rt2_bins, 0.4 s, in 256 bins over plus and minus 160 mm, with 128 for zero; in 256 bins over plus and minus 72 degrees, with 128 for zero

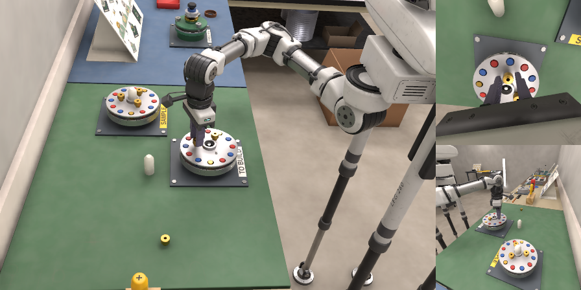R 671 -24 955, 0 -1 -100, 36 -93 0, 29. Base. Camera 743 895 1729, -11 -75 -65, -99 7 8

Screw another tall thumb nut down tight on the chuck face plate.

0 128 128 128 129 128 211 189 128 128 128
